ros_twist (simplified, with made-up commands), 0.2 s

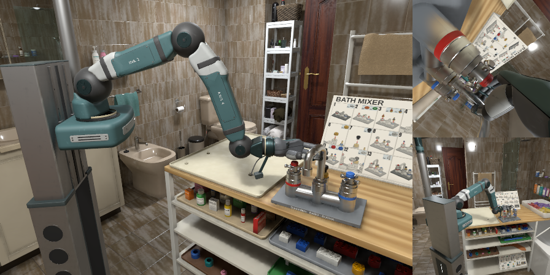R 737 -201 1042, 63 -77 1, 77 63 1, 15, tips 15 31 124, 23 61 126, 7 61 125. Base. Camera 358 -923 1359, 6 95 -31, 100 -8 -4

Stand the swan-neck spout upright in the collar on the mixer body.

twist: {linear: {x: -0.004, y: 0.000, z: -0.002}, angular: {x: 0.00, y: 0.00, z: 0.00}}
gripper: {position: 0.001}
thumb: {thumb_x: -0.003, thumb_y: -0.065, thumb_z: 0.035}
index: {index_x: 0.005, index_y: 0.046, index_z: 0.024}
middle: {middle_x: 0.000, middle_y: 0.024, middle_z: 0.014}
cmd_vel: {linear: {x: 0.000, y: 0.000}, angular: {z: 0.00}}
